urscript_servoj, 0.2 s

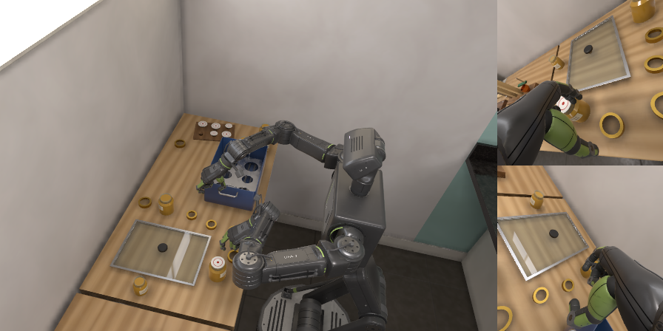R joints 86 31 -77 94 67 -70 34, 561 -58 210, 0 -1 -100, 87 49 -1, 34, tips 15 13 111, 16 81 112, 6 43 74, -10 40 66, -21 39 59. L joints 92 29 -104 127 53 -99 122, 410 101 118, 0 1 -100, -92 -40 0, 83, tips 14 2 125, 23 -96 126, 6 -96 126, -10 -40 66, -21 -39 60. Torso joints 471. Base. Camera 281 967 1348, 10 -73 -68, -97 -21 9
servoj([1.4965, 0.5405, -1.3431, 1.6319, 1.1672, -1.2236, 0.5906]) # right
rq_move(164) # right
set_thumb([0.015, 0.013, 0.111]) # right
set_index([0.016, 0.081, 0.112]) # right
set_middle([0.006, 0.043, 0.074]) # right
set_ring([-0.010, 0.040, 0.066]) # right
set_little([-0.021, 0.039, 0.059]) # right
servoj([1.6110, 0.5116, -1.8177, 2.2151, 0.9185, -1.7258, 2.1333]) # left
rq_move(34) # left
set_thumb([0.014, 0.002, 0.125]) # left
set_index([0.023, -0.096, 0.126]) # left
set_middle([0.006, -0.096, 0.126]) # left
set_ring([-0.010, -0.040, 0.066]) # left
set_little([-0.021, -0.039, 0.060]) # left
set_torso([0.471])
set_base([0.000, 0.000, 0.0000])

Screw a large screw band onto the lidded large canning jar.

servoj([1.5159, 0.5370, -1.3264, 1.6304, 1.1841, -1.2477, 0.5863]) # right
rq_move(163) # right
set_little([-0.021, 0.039, 0.058]) # right
servoj([1.5826, 0.4180, -1.8487, 2.1343, 0.9228, -1.7514, 2.2443]) # left
set_thumb([0.015, 0.002, 0.125]) # left
set_torso([0.457])
set_base([0.000, 0.000, 0.0002])
